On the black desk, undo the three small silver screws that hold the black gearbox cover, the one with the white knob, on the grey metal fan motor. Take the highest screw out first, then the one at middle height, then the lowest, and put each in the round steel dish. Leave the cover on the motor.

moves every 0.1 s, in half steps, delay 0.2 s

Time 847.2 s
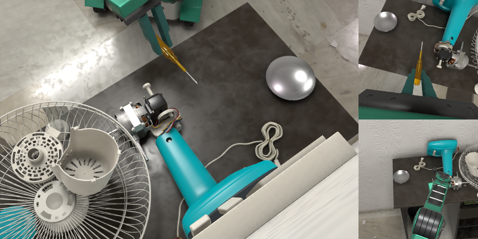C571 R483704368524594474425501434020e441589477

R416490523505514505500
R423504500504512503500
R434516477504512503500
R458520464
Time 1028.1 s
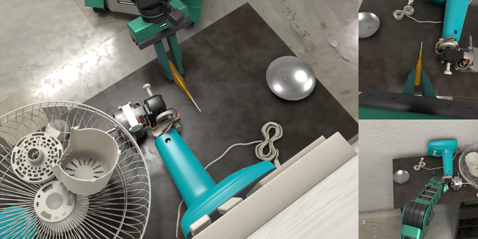C571 R493723358522591466415501448017e459599469

hold
hold
hold
hold
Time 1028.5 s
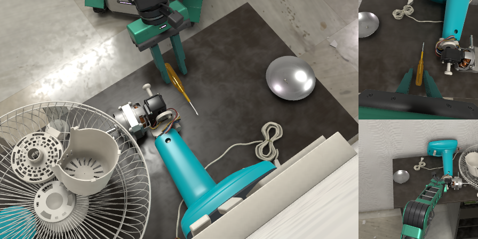C571 R493723358522591466415501448036e459599468

R500486502499502504500
R498472502497502510477
R496456499493504521500
R493452495492508533500
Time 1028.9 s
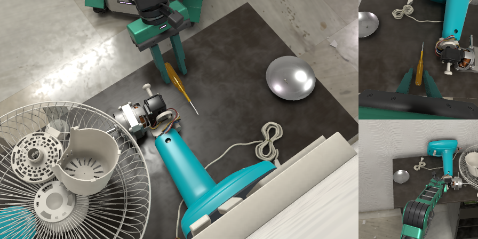C571 R492723358521592466414500448036e459599469

R493460491488510547500
R490472487484514560500
R492482485481516570500
R490484485480516572500
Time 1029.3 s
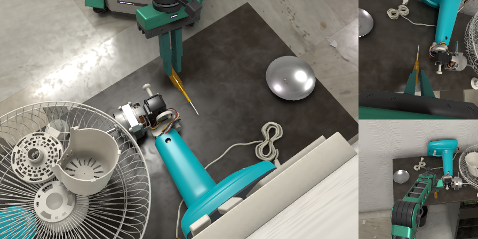C571 R490714356493591458415473454013e479599477

R492486485481516570500
R492486485481516568500
R492490487482514562500
R490494487484512558500
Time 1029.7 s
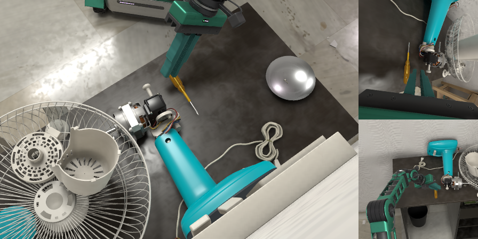C571 R488711353453574452432435467013e503614479

R488496484485510551500
R486506482489508537500
R482508482493504523500
R484508486
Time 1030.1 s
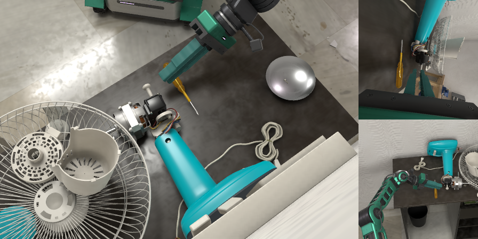C571 R486710348423541451463409481013e524653478

R491506493497500504500
R494500497
hold
hold
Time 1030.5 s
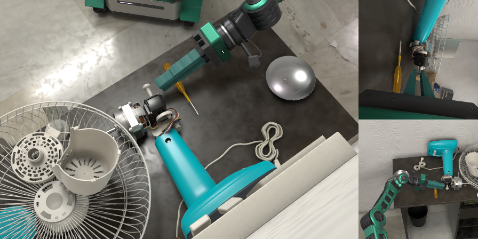C571 R484712346420535451469406483013e524660476

hold
hold
hold
R497498504
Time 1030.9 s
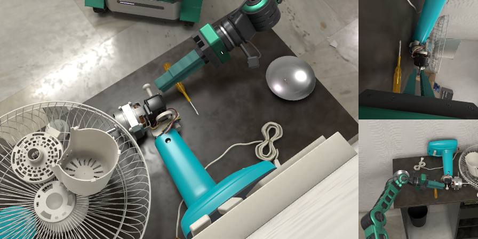C571 R483712345420535451470406484013e523660476

hold
hold
R498498500
R494500497
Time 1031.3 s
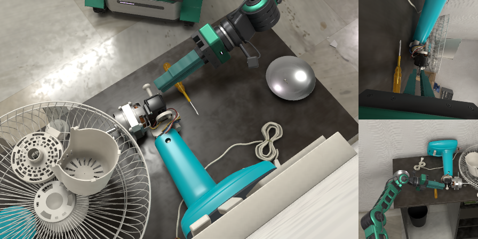C571 R483712345420534451470406484013e523660476

R491502495
R491502495
R493502495500502500500
R496500497
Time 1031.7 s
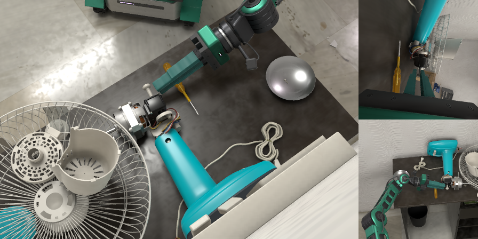C571 R482713344420535451470406484013e523661475

hold
hold
R497496504498500500487
hold
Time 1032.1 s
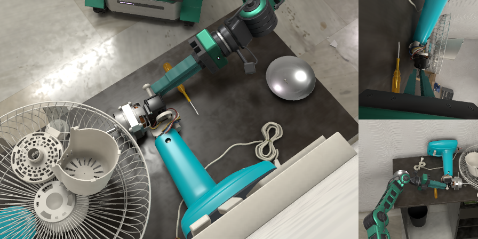C571 R481714343420535452469406484013e522662473

hold
hold
hold
hold
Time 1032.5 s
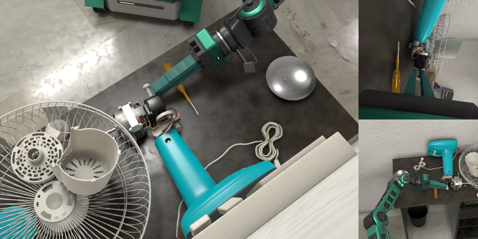C571 R481714343420534451469406484006e522662473

hold
hold
R500496502507496505500
R500494502517492510500
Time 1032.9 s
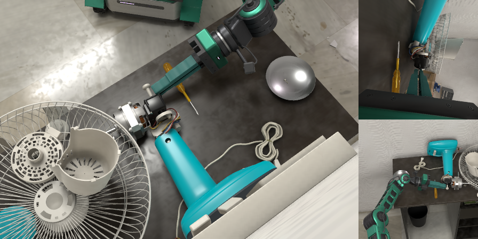C571 R481714343420534451469406484005e522662473

R500494502521492511500
R500494502519496511500
R500496502521496511500
R500496502521496511500
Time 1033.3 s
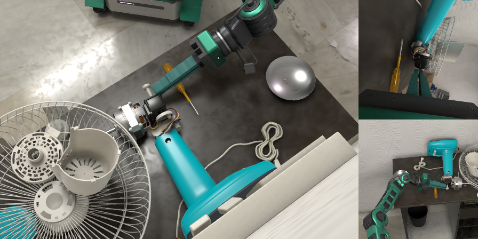C571 R481713343420535452476407472005e522663473

R500494502521496511500
R499496504521498511500
R497494504521498509500
R497496504519498509500
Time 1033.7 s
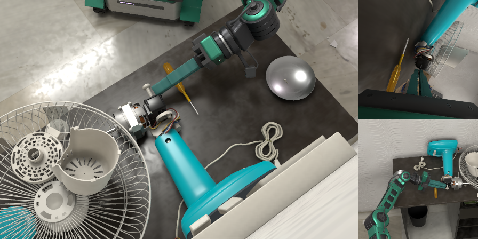C571 R481713343417536456484411457005e521667472

R497496504515500508500
R499496506513500506500
R497496506512500504500
R497496506510502503500
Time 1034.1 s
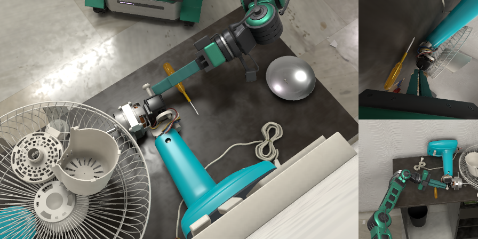C571 R481713343416536460489416447005e520669470

R497496506504504503500
R497496508496508499500
R497498510484514496500
R496500512475516493500
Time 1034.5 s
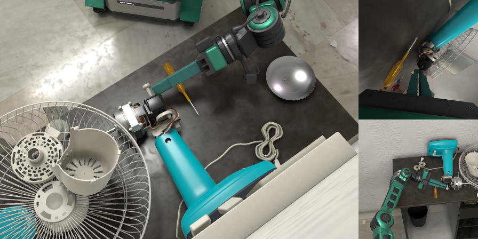C571 R481713343414536464490419442005e517672467

R494498511471518492500
R494496511469518490500
R495500509467516492500
R497498510469512492500
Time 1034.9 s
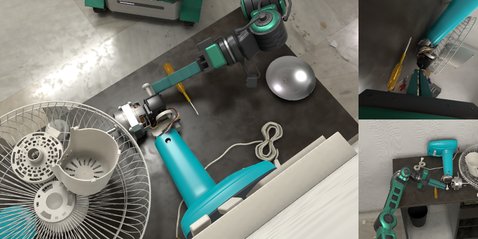C571 R481713344412535469479411459005e513678463

R499498510473508492500
R499494510477504493500e480526485
R499494510484502496500e478526485
Re476524483
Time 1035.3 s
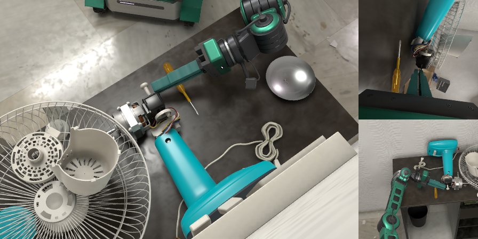C571 R481714345412534469472407478005e512680463

hold
hold
R499496508
hold
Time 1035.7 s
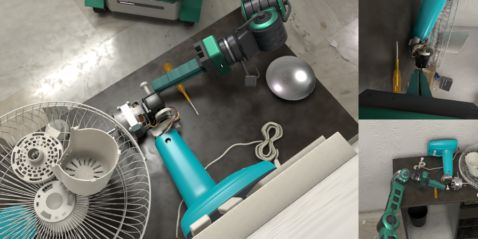C571 R481714345412534467470406484005e513680463

R499498510
R499498510
R498498512
R498496512
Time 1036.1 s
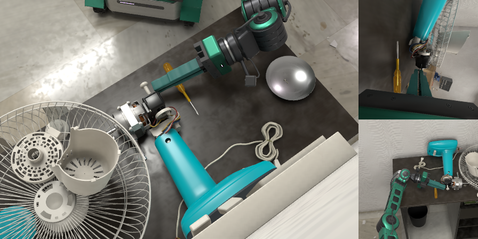C571 R481714346412534467470406484005e513680464

hold
hold
hold
R497494506507492505500
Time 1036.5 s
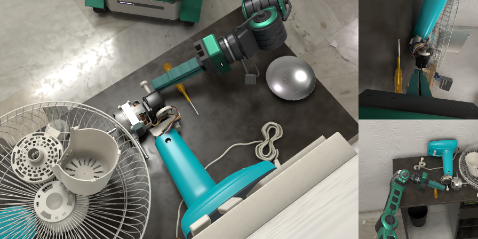C571 R481714346412534467470406484005e514680465

R495492505517486512500
R496492503520482515500
R494492501520480515500
R496494501520480515500
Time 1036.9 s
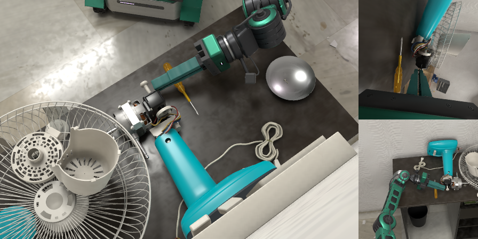C571 R480714346412532464476406475005e518676468

R496492501518484515500
R496494503513490512500
R496496503507496507500
R497496506504498503500
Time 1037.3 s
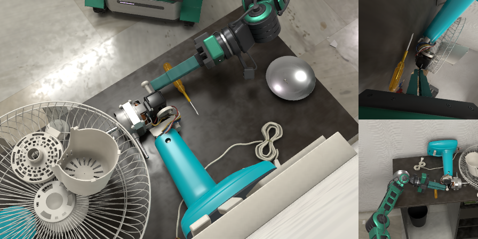C571 R480713346414528457491409459005e523671473

R497496506
R495496507500500500500
R495498507
hold
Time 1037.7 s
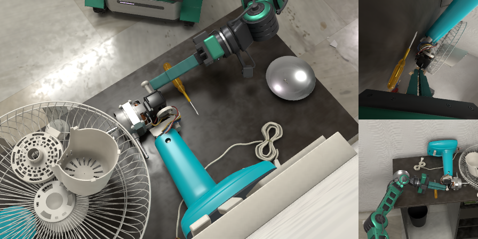C571 R480713346414528456493410457005e523670474

hold
hold
R503494506
R509490511500500498500
